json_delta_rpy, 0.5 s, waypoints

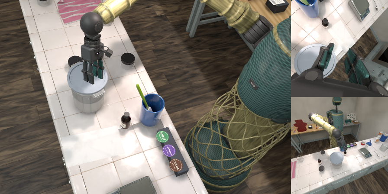R 932 -241 343, 11 33 -94, 86 43 26, 43. Camera 1169 494 1359, -33 -46 -83, -90 42 12

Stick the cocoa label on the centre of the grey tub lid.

{"arm": {"position": {"x": 1.5, "y": 61.5, "z": 31.1}, "rotation": {"roll": 1.1, "pitch": 12.6, "yaw": -5.4}, "grip": 0.50}}
